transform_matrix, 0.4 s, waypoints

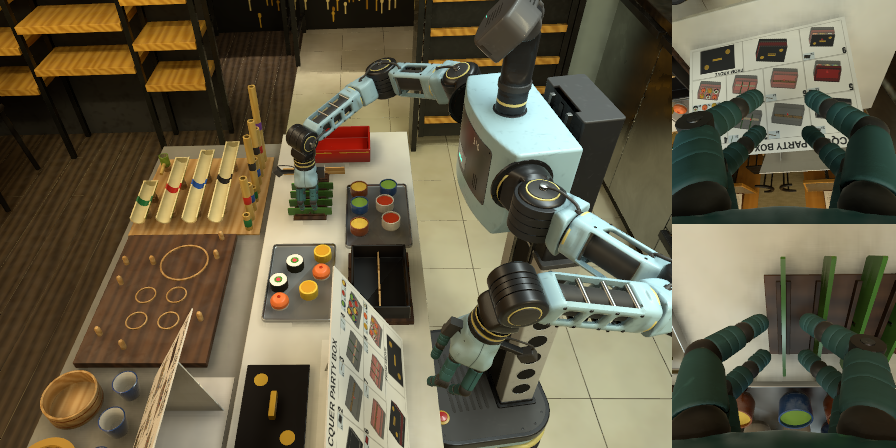R 485 -289 857, 0 0 -100, -14 -99 0, 25, tips 18 -20 131, 19 21 131, -19 21 131, -19 -20 131. L 298 480 1121, 32 -12 -94, 35 94 0, 34, tips 19 25 131, 19 -25 131, -19 -25 131, -19 25 131. Base. Camera 490 948 1898, -5 -73 -68, -99 11 -5
right matrix: 0.990 -0.141 0.001 0.485 -0.141 -0.990 0.005 -0.289 0.001 -0.005 -1.000 0.857; gripper: 0.025; thumb: 0.018 -0.020 0.131; index: 0.019 0.021 0.131; middle: -0.019 0.021 0.131; ring: -0.019 -0.020 0.131
left matrix: -0.881 0.346 0.322 0.298 0.324 0.938 -0.120 0.480 -0.344 -0.001 -0.939 1.121; gripper: 0.034; thumb: 0.019 0.025 0.131; index: 0.019 -0.025 0.131; middle: -0.019 -0.025 0.131; ring: -0.019 0.025 0.131
base: 0.000 0.000 0.000

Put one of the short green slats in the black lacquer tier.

right matrix: 0.990 -0.142 0.003 0.485 -0.142 -0.990 0.004 -0.288 0.002 -0.004 -1.000 0.844; gripper: 0.012; thumb: 0.018 -0.014 0.131; index: 0.019 0.014 0.131; middle: -0.019 0.016 0.131; ring: -0.019 -0.013 0.131
left matrix: -0.881 0.346 0.323 0.298 0.324 0.938 -0.120 0.480 -0.344 -0.001 -0.939 1.121
